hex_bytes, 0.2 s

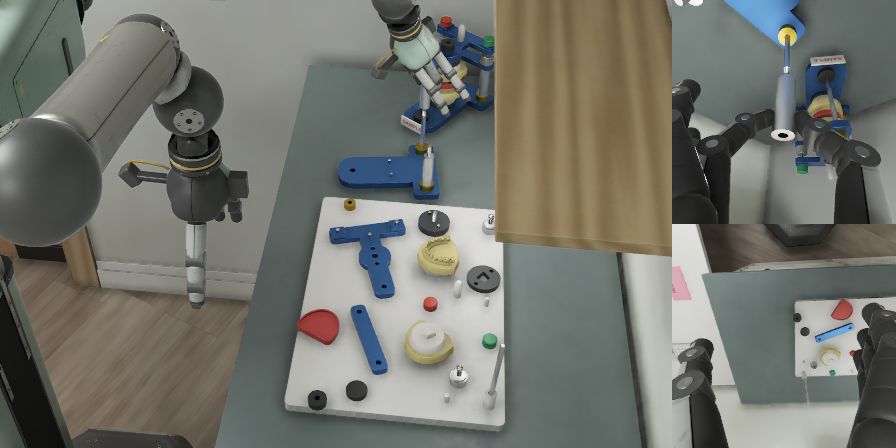R -162 844 822, 0 100 0, 9 0 100, 126, tips 0 -75 145, 23 74 147, 0 74 147, -23 74 147. L 167 1035 1451, 31 92 23, -60 0 80, 13, tips 0 16 144, 23 -77 145, 0 -14 146, -23 -86 142. Base. Camera 1223, 0 70 72, 100 0 0

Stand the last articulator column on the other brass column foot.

80080080080080080000080080080080080080080080080080080080081480083384580E7E3FFB800800800800800800800800800800800800800800800
